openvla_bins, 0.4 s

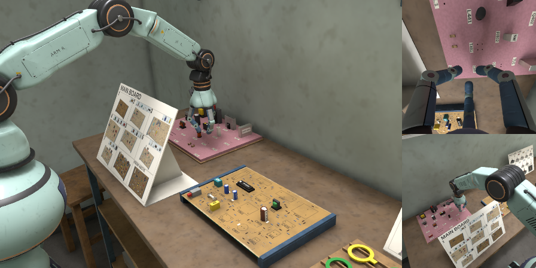R 16 -20 1368, 8 92 39, 100 -5 -8, 31, tips 0 -23 146, 20 12 146, -20 12 146. Base. Camera 626, -9 -91 -40

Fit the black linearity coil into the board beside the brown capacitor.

109 112 193 129 116 121 55 128 128 128 128 128 128 128 128 128 128 128 128
